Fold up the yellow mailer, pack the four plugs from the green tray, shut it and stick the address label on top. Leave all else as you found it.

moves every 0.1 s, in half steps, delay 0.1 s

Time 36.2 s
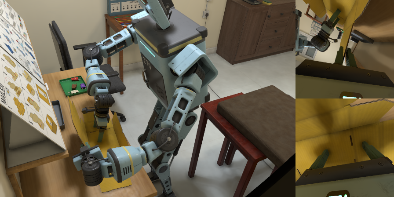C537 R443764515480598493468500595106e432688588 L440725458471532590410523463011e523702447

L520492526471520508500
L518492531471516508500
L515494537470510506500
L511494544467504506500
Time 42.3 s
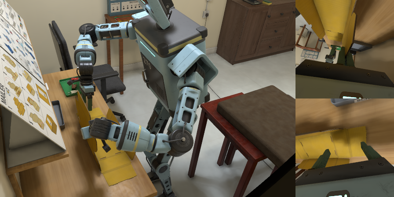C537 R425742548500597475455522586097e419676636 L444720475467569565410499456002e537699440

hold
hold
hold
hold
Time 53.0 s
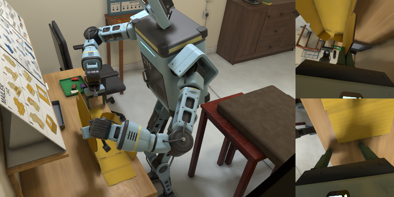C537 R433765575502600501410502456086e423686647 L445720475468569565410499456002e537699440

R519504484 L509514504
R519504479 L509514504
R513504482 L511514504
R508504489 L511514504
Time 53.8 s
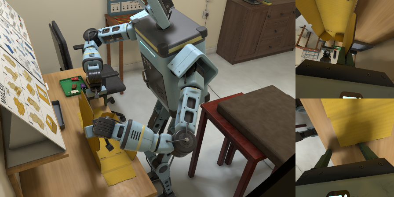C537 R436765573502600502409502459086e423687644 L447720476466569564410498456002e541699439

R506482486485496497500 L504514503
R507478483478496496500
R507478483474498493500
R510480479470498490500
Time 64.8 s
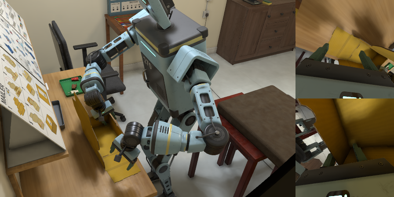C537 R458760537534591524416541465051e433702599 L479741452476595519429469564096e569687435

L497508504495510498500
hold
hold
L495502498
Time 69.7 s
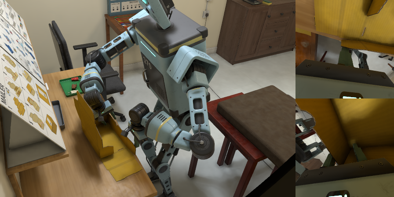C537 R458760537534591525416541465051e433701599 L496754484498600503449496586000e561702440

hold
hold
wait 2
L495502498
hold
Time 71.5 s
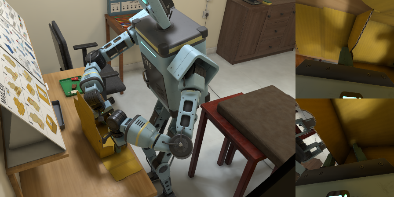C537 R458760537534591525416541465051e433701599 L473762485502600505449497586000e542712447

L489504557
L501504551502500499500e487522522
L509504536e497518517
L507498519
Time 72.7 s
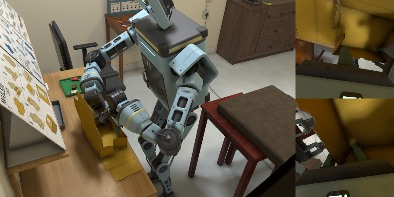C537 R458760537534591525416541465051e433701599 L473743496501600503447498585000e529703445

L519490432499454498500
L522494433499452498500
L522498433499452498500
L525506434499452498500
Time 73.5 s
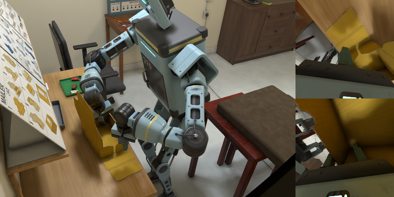C537 R458760537534591525416541465051e433701599 L485743468503600502404502529000e551692435

L528526441499452498500
L529528443499454498500
L528534445497454499500
L526540449497454499500
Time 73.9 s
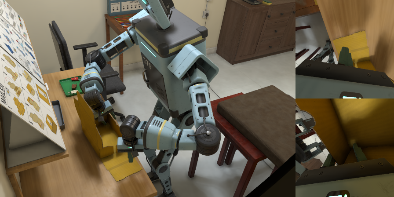C537 R458760537534591525416541465051e433701599 L492748455503600502400503493000e562687434

L519548459499454498500
L513556469499454498500
L505558484499460498500
L499552494497468499500
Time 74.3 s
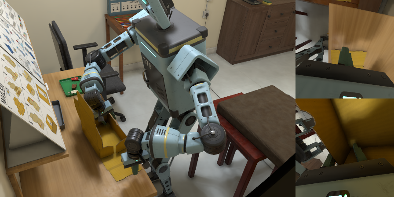C537 R458760537534591525416541465051e433701599 L496759448503600502409504459000e568686434

L496538497498482501500
L497526499
L496514500
hold
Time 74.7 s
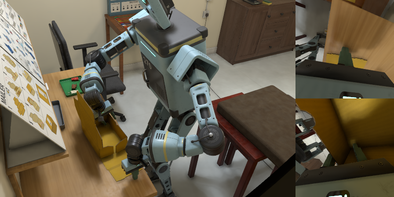C537 R458760537534591525416541465051e433701599 L496765447502600501414502448000e568689435

hold
L504510512501498497500
L509508522502494499500
L505508531504496498500
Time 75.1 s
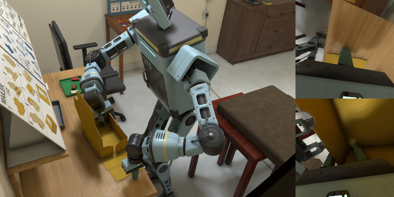C537 R458760537534591525416541465051e433701599 L496765448502600501415502447000e568689435

L498506530
L493506526
L491506518
hold
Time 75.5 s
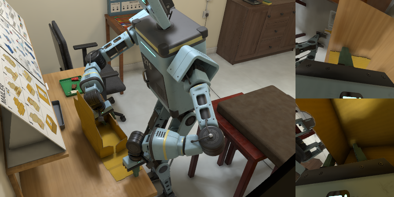C537 R458760537534591525416541465051e432701599 L497765451503600500417502445000e568690436

hold
L492500520505502502500
L490492521507502505500
L486482521513502512500
L483478520518502518500
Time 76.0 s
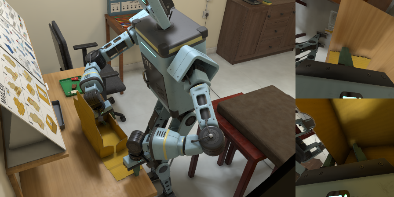C537 R457760538534591525416541466051e432701600 L497765452502600500417502445000e568689435

L482480522522502520500
L481482525525502523500
L479484529527502522500
L476484532528502524500
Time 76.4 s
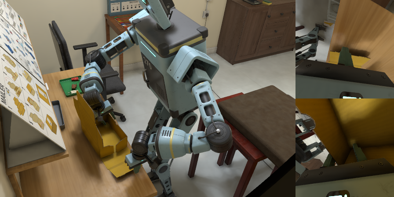C537 R457760538535591525415541466051e432701600 L497760453490599512417498445000e574683435

L475488535531506529500
L474490533529512535500
L476496532513526534500
L479500529493538530500
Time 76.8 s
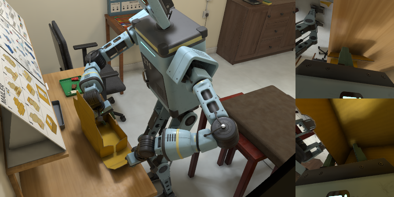C537 R457760538534591525416541466051e432701600 L492757460471590533415492448000e578678435

L482496527482544527500
L484492522479546524500
L486490521478546523500
L485486523476546523500
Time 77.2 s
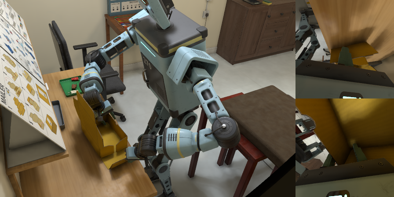C537 R457760538534591525416541466051e432701600 L489755464463586534408469477000e579678435

L484482522474546524500
L485480519475544522514
L487480518472544521508
L487480514470544520509
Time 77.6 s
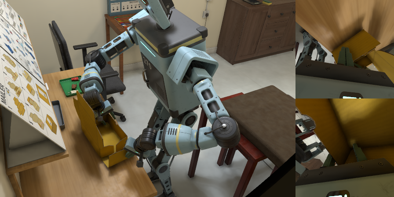C537 R457760538534591525416541466051e432701600 L486751469458585531413452514007e579678435

L489482514471544517500
L488482511471544519523
L484488508482542522500
L479496506497540524524
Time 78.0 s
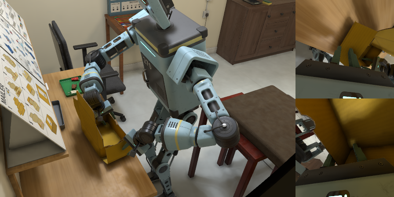C537 R457760538534591525416541466051e432701600 L484747472455585527432448552030e579677435

L469502514510532524500
L458502524517522525507
L450500530514512520500
L447498533510502511503
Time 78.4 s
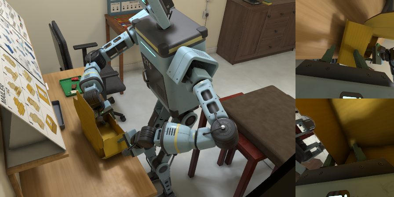C537 R457760538534591525416541466051e432701600 L478746475447574542457435562058e577680435

L450496534502496504500
L455498532493494499508
L462500526481496494500
L466498517475494490500
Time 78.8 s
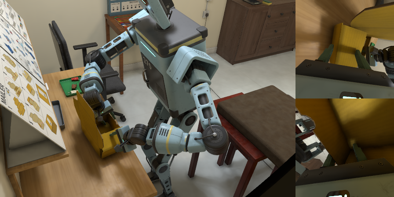C537 R457760538534591525416541466051e432701600 L468745483444571543460431561069e570690436

L477498507481494494500
L489502501492498497500
hold
hold
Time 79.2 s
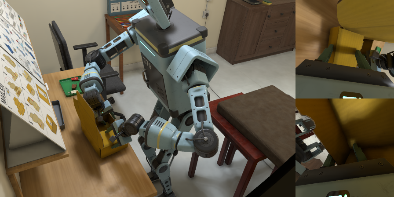C537 R457760538534591525416541466051e432701599 L464744486446578532456442568069e563696437

hold
R505508502508498480504
R504490498507498483506 L497504499499500498497
R502472495 L497512504489498492500
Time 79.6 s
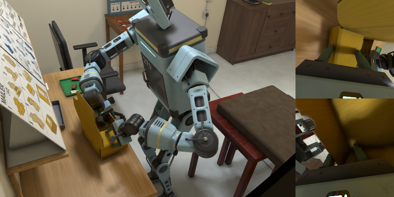C537 R457760538536590525416543466055e432701599 L464745486446578532456442568069e563696437

R501458497502498490500 L498520510479496486496
R496450500495498503500 L497526508475496481500
R488446504491500513500 L500532504474498480496
R483444502487500518500 L502532499476500479500
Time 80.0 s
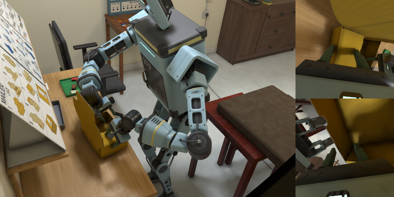C537 R457752537537590525417544465057e431698599 L463748487453586520450455574063e557700439

R483452502487500518500 L502536499475502477495
R489472501492500511500 L501538497477502476500
R496492500 L500540496478502475492
R500502500 L501542493478500475500
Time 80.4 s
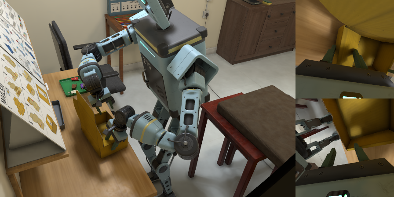C537 R453741537525595517412530462057e427693603 L463754487468594504445478581054e545706442

L501542493481500476480
L504530489488500481500
R500502500 L507516487495500489490
L511512486497500495490
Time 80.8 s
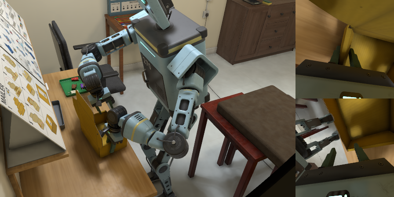C537 R453741537526595517413530462057e427693603 L463761485483598492444497583028e536709446

L512510485498500496490
L512512487495500496490
L508512494495500496490
L504512495497500495490
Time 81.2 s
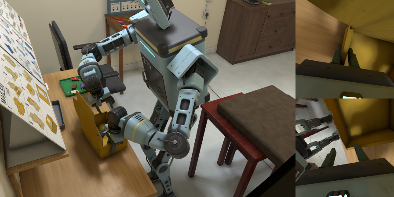C537 R453741537526595517413530462057e427693603 L464761483484598492444498583020e537708445

L504512498498500496491
hold
L502510499499500498497
L502510499498500501500
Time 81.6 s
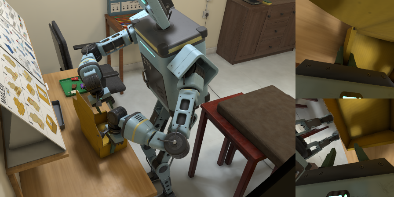C537 R453741537526595517413530462057e427693603 L465761483485598491444499583010e537708445

L499508498493498508500
L498506496487498518500
L496504497485500523500
L499504498483500524500
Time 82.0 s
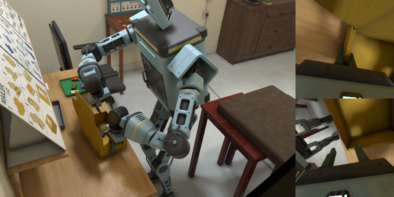C537 R453741537526595517413530462057e427693603 L464761482480597486444500583010e538708445

L499502498483500524500
L497504499485500523500
L498510501490502516500
L501516502
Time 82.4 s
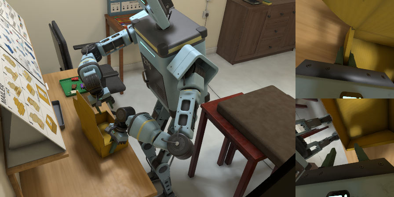C537 R453741537526595517413530462057e427693603 L464761482464590475443500582010e542709445

L504524503
L504530503
L504536503
L504540503
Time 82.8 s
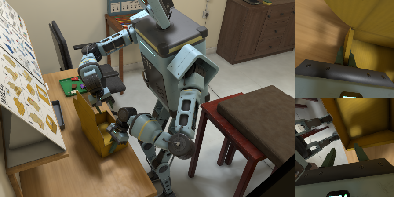C537 R454741538526595517413530462057e427693603 L463761481461588473444500583009e543709445

L503540501500500500500
L504542500
L504542500
hold
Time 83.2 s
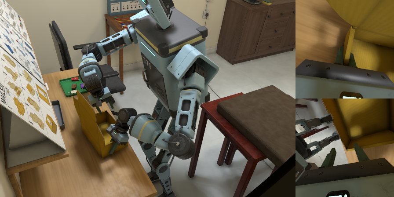C537 R454741538526595517413530462057e427693603 L463762482461588473443500582010e542710446

hold
R485494537501520506497 L503530501
R467488573501540511500e475492591 L501522502
R433490572500548509500e476484599 L501512502
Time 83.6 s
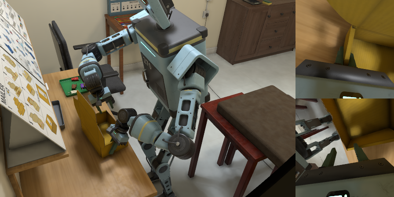C537 R453741541525596516410529467054e426693607 L463763482462589474443500582009e542710446

R403494552500550509500 L498504501
R388500541500552509500 L489502496501504502500
R390504545499554507500 L477502489501506502500
R404508562498554505500 L468502485498510501500
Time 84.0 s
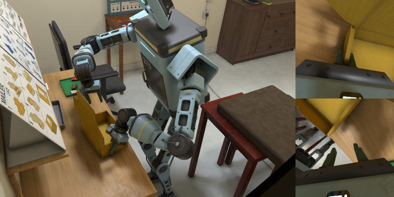C537 R434740554522597507402522503054e422690626 L463763482462589474444500583009e542710446

R420510581498552505500 L464502482498512501500
R440508598497550504500 L461502481501512502500
R459508608499550503500e525486615 L464502482501512502500
R473512615504552500500e531482610 L468502485498510501500
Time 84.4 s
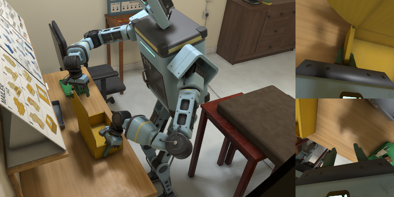C537 R416741571519598497411519541054e424689647 L455763478460589478451500587009e539708445

R481514617507552496500e538480602 L473502487498508501500
R481514617509550495500 L485502492
R482518615510550497500 L496502497498500501514
R481526604510546497500 L500500500
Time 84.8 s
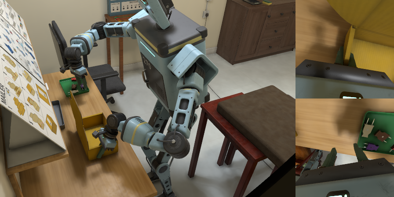C537 R411743597518598494434517573054e432684670 L449763475458589480457500590009e537707445

R476532590507538496500 L500500500500500500509
R471540580505524497500 L503494501
R473544565502510499500 L505482502499500503503
R484530539 L519456511
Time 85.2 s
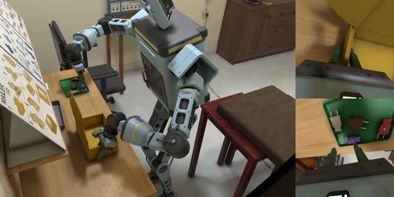C537 R406750617518598494458513590054e440681682 L450762475458589480457500590028e537706445

R494510514 L533432517500500500503
L538422517
L538428505501500497505
L540450473509500491500
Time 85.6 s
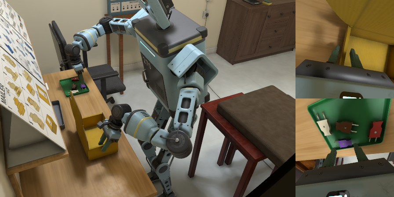C537 R404753622518598494459514590054e442681683 L456748478457588480457500590034e539702441

R502502499 L543472438519500484506
L545484417524502481500
L546486409524502481505
L546486409524500481500
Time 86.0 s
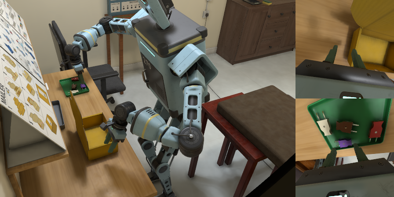C537 R404753622518598494459514590054e442681683 L465740467466594490457494590045e551691435

L541486417522500482500
L526492449514502488500
hold
L502502499
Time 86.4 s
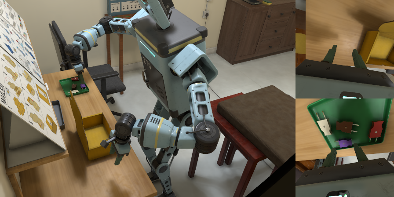C537 R404753622518598494459513590054e442681683 L473737450478597505457485589050e561682432

hold
hold
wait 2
L503502501
hold
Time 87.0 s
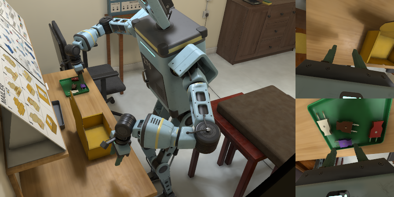C537 R404753622518598494459513590054e442681683 L473738450478597505457486589050e561682432

hold
hold
R502514499
R502528499
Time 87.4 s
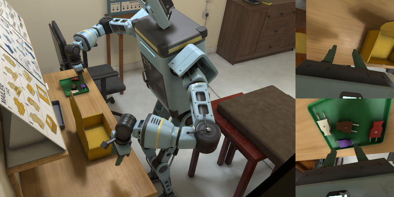C537 R404754622518598494459513590054e442681683 L473738450478597505457486589050e561682432

R502532499500502500500
R500526500
R502522499
R502518499
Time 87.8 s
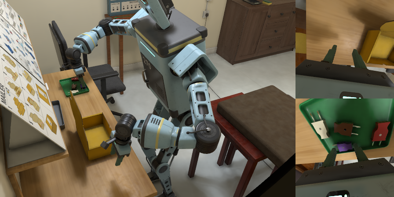C537 R405760622518598494459513590054e442684682 L473738450478597505457486589050e561682432

R502512499
hold
hold
R500500500501500502480
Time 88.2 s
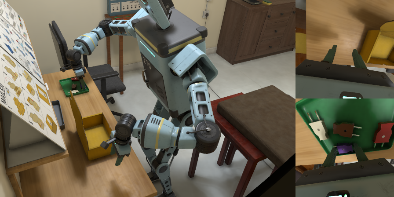C537 R405762622518598493459514590054e441685682 L473738450478597505457486589050e561682432

hold
hold
hold
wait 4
R500486500
